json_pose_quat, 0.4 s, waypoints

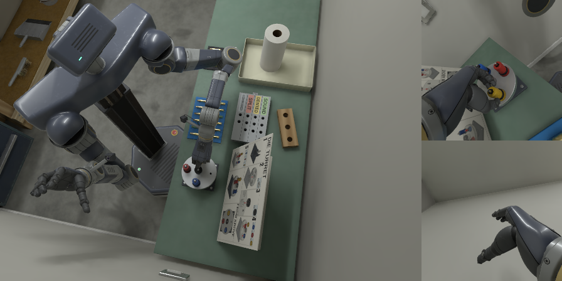R 350 -303 617, 82 -26 50, -52 -1 85, 96, tips 15 -12 123, 21 106 124, 4 106 125, -13 107 122, -28 104 102. L 390 58 110, 0 1 -100, -36 93 1, 31, tips 15 -24 124, 24 -70 125, 6 -69 125, -10 -40 62, -22 -40 57. Base. Camera 700 -117 1271, -26 21 -94, 75 66 -6
{"right": {"position": [0.350, -0.303, 0.617], "rotation": [0.654, 0.424, 0.261, 0.570], "gripper": 0.096, "thumb": [0.015, -0.012, 0.123], "index": [0.021, 0.106, 0.124], "middle": [0.004, 0.106, 0.125], "ring": [-0.013, 0.107, 0.122], "little": [-0.028, 0.104, 0.102]}, "left": {"position": [0.390, 0.058, 0.110], "rotation": [0.000, -0.183, 0.983, 0.003], "gripper": 0.031, "thumb": [0.015, -0.024, 0.124], "index": [0.024, -0.070, 0.125], "middle": [0.006, -0.069, 0.125], "ring": [-0.010, -0.040, 0.062], "little": [-0.022, -0.040, 0.057]}, "base": [0.000, 0.000, 0.000]}

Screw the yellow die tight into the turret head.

{"right": {"rotation": [0.653, 0.424, 0.261, 0.570]}, "left": {"position": [0.391, 0.059, 0.110], "rotation": [-0.002, -0.540, 0.842, 0.001], "gripper": 0.030, "middle": [0.006, -0.070, 0.125], "ring": [-0.010, -0.040, 0.066], "little": [-0.022, -0.040, 0.059]}}
